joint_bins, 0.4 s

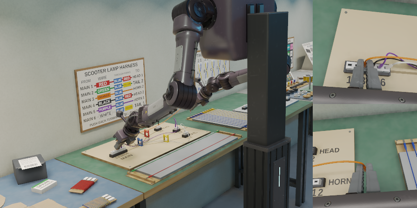R joints -5 30 -22 91 -6 -31 35, 537 -239 895, 70 9 -71, 13 -99 0, 4. L joints -17 23 -11 87 4 -26 29, 474 313 838, 69 9 -71, 13 -99 1, 4. Torso joints 918. Base. Camera -939 1242 1442, 75 -62 -24, -65 -76 -5

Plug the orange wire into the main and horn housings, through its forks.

128 128 128 128 128 128 128 0 128 128 128 127 128 129 128 45 128 128 128 128
